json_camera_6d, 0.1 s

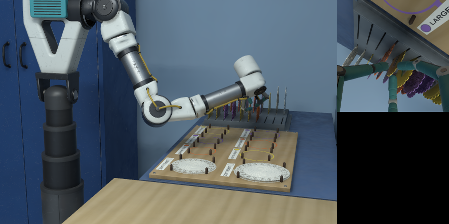R 340 -29 1982, 22 43 88, -97 -1 25, 18, tips 0 -15 199, 13 8 200, -13 8 199. Base. Camera 1300, 0 -98 -22
{"arm": {"position": [0.340, -0.029, 1.982], "rotation": [-0.117, 0.905, -0.409, -0.969, -0.014, 0.246], "gripper": 0.018, "thumb": [0.000, -0.015, 0.199], "index": [0.013, 0.008, 0.200], "middle": [-0.013, 0.008, 0.199]}, "base": [0.000, 0.000, 0.000]}

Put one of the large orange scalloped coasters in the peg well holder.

{"arm": {"position": [0.361, -0.031, 2.021], "rotation": [-0.170, 0.903, -0.395, -0.959, -0.060, 0.276], "gripper": 0.018, "thumb": [0.000, -0.015, 0.199], "index": [0.013, 0.008, 0.200], "middle": [-0.013, 0.008, 0.199]}, "base": [0.000, 0.000, 0.000]}
